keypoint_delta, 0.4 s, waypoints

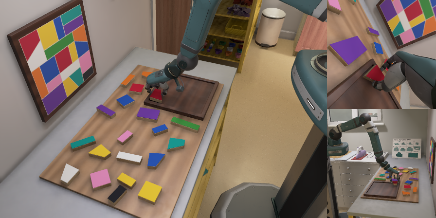R -27 694 884, 1 96 27, -98 -5 21, 22, tips 15 21 124, 15 71 125, 6 44 64. Base. Camera 746, 0 66 75, 100 0 0

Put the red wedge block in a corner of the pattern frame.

R497507497484499504513500497t500505499i500496499m500500500 B500500500
